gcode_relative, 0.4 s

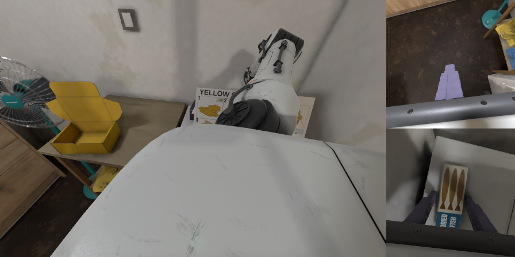R -74 -811 866, -29 -5 -96, -16 99 0, 70. L 442 209 1195, 37 0 -93, 0 -100 0, 0. Base. Head -75 42. Camera 92 -80 1372, 20 -71 -68, -96 -27 0

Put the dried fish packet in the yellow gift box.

T1 G91 G1 X0.0 Y0.0 Z0.0 A0.0 B0.0 C0.0 S64.1
T2 G91 G1 X0.0 Y0.0 Z0.0 A0.0 B0.0 C0.0 S0.4
